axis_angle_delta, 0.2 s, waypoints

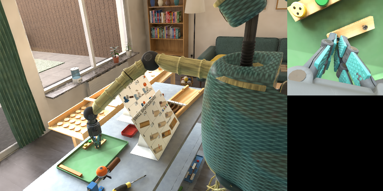R 854 124 45, 0 0 -100, -57 -82 0, 8. Base. Camera -88 845 928, 53 -72 -44, -82 -56 -8

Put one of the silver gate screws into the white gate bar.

position: -0.2 -0.5 2.7; rotation: -0.19 -0.29 0.94 0.8; gripper: 0.0
base: 0.0 0.0 0.0
